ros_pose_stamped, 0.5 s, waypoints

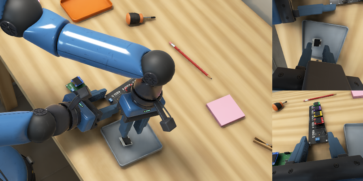R 522 243 868, 43 81 -40, 88 -47 0, 49. L 613 165 906, -14 -14 -98, 69 69 -20, 30. Camera 761 -370 1844, -15 56 -81, 93 35 7
right_pose: {position: {x: 0.5216, y: 0.2426, z: 0.8683}, orientation: {x: -0.718, y: -0.431, z: -0.470, w: 0.280}}
right_gripper: {position: 0.0488}
left_pose: {position: {x: 0.6126, y: 0.1655, z: 0.9064}, orientation: {x: -0.382, y: -0.919, z: 0.093, w: 0.040}}
left_gripper: {position: 0.0295}

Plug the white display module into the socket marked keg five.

right_pose: {position: {x: 0.5216, y: 0.2428, z: 0.8680}, orientation: {x: -0.718, y: -0.431, z: -0.470, w: 0.280}}
right_gripper: {position: 0.0400}
left_pose: {position: {x: 0.6068, y: 0.1550, z: 0.8701}, orientation: {x: -0.364, y: -0.926, z: 0.095, w: 0.038}}
